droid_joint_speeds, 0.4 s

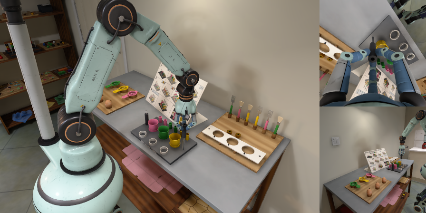R joints 21 19 117 2 39 -125, 395 -153 987, -1 -1 -100, -23 97 -1, 15, tips 0 -15 146, 13 7 146, -14 8 146. Torso joints 309. Base. Camera -199 -613 1596, 58 60 -55, 71 -70 -2

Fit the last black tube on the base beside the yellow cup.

[-0.01, 0.25, 0.06, 0.01, -0.31, -0.01, 1.00, 0.000, 0.000, 0.000, 0.000, 0.000, 0.000, 0.000, 0.000, 0.000, 0.000, 0.000, 0.000, 0.000]
